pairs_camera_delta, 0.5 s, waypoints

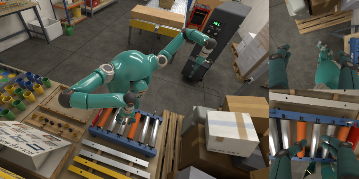R -62 208 809, -17 67 73, -98 -22 -3, 39, tips 0 -28 145, 12 27 147, -12 27 147. L 472 -146 1018, -13 67 73, -58 55 -60, 126, tips 0 75 145, 12 -74 147, -12 -74 147. Base. Camera 930, 12 -67 -73

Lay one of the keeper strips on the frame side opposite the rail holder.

R: position x=-74 y=+44 z=-48 rotation rx=-6.8 ry=+37.5 rz=+40.9 grip=+1 thumb thumb_x=+0 thumb_y=+0 thumb_z=+0 index index_x=+0 index_y=+0 index_z=+0 middle middle_x=+0 middle_y=+0 middle_z=+0 | L: position x=+0 y=+0 z=+0 rotation rx=-0.1 ry=+0.1 rz=-0.1 | base forward=+0 left=+0 turn_left=+0.0
